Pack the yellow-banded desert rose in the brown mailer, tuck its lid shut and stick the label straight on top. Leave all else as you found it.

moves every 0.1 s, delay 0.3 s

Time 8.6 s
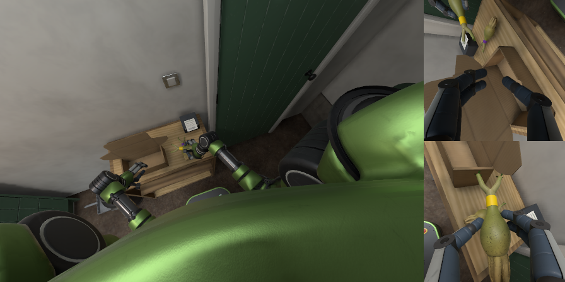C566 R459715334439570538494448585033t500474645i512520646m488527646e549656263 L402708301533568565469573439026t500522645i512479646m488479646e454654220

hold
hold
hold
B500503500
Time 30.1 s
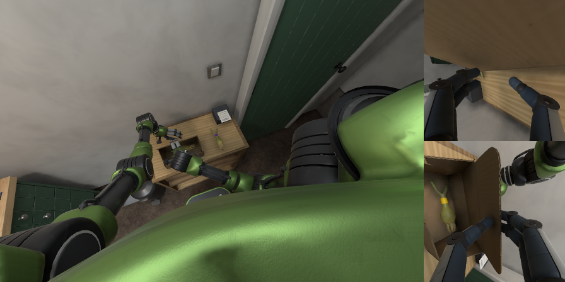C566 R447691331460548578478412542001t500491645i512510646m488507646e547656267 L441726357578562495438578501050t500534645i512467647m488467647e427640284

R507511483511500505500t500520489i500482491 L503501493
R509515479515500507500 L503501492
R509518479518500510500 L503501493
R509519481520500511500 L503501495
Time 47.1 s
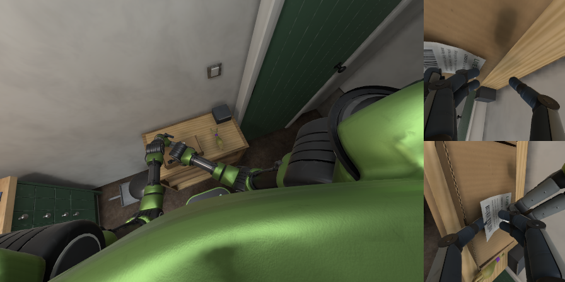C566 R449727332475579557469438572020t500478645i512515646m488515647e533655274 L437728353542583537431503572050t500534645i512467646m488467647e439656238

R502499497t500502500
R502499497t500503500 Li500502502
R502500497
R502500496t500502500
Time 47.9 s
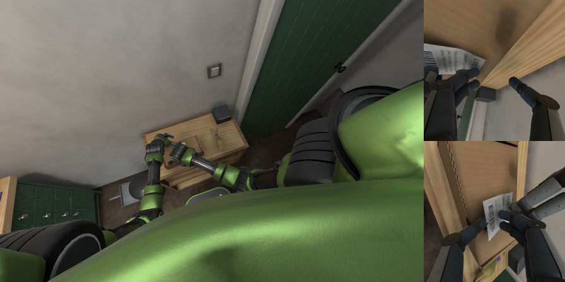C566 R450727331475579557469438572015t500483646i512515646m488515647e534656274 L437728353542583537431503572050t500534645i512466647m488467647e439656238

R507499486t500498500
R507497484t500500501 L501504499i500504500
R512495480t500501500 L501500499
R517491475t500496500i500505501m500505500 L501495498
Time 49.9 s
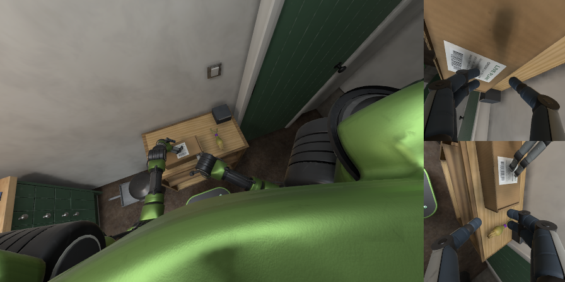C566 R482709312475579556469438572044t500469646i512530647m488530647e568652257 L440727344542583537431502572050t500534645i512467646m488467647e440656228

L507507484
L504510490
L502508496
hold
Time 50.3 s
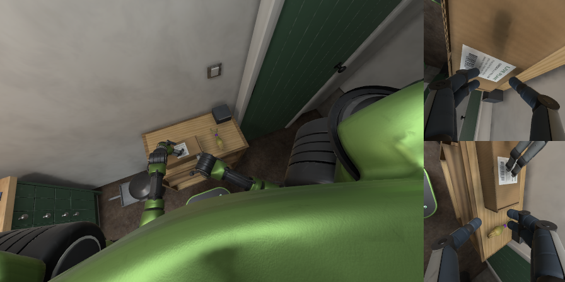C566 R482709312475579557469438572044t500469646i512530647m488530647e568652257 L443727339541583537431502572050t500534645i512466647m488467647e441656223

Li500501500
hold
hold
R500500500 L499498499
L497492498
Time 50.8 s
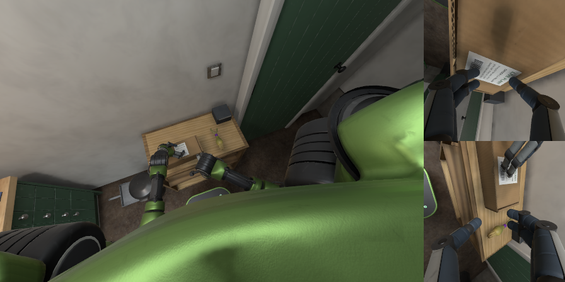C566 R482709312475579557469438572044t500469646i512530647m488530647e568652257 L443729338542583537431503572050t500534645i512467646m488467647e441656223

L492480494
L485468489
L473462478
L463460469
L457462463
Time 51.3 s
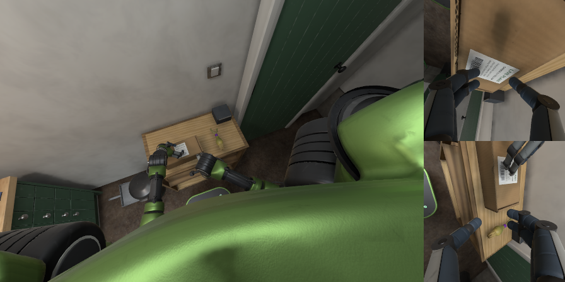C566 R482709312475579556469438572044t500469646i512530647m488530647e569652256 L441724336542583537431502572050t500534645i512467646m488467647e441655220

L456465463
L464472469
L474480477
L486489487
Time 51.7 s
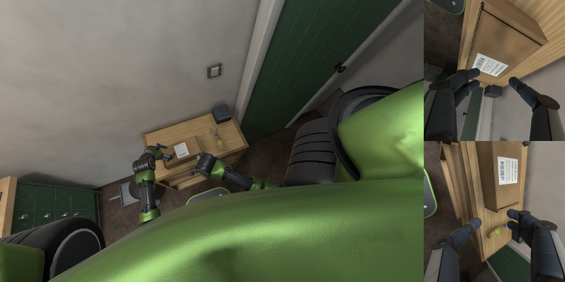C566 R482709312475579557469438572044t500469646i512530647m488530647e568652257 L428712326542583538431502572050t500534645i512467647m488467647e447654213

L493495494
hold
hold
hold
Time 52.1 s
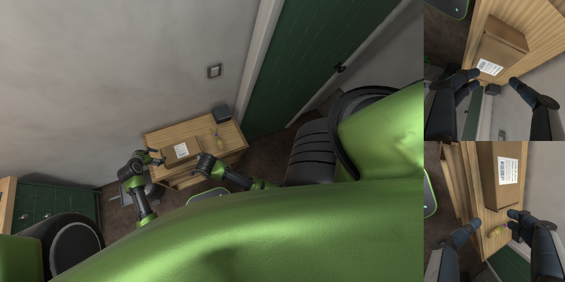C566 R482709312475579557469438572044t500469646i512530647m488530647e568652257 L421706320542583538431502572050t500534645i512467647m488467647e451653211

hold
hold
hold
hold
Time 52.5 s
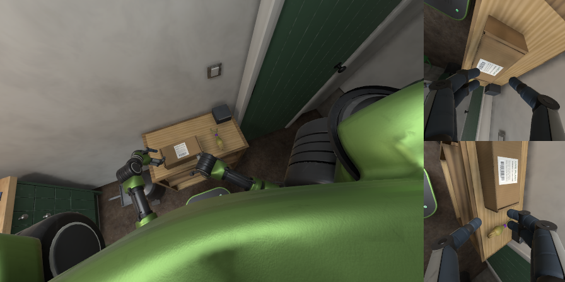C566 R482709312475579557469438572044t500469646i512530647m488530647e568652257 L421706320542583538431502572050t500534645i512467647m488467647e451653211

hold
hold
hold
hold
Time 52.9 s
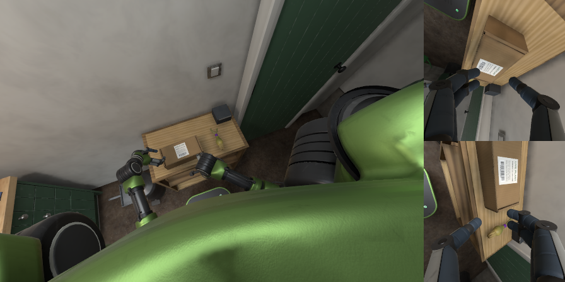C566 R482709312475579557469438572044t500469646i512530647m488530647e568652257 L421707320542583538431502572050t500534645i512467647m488467647e451653211

done
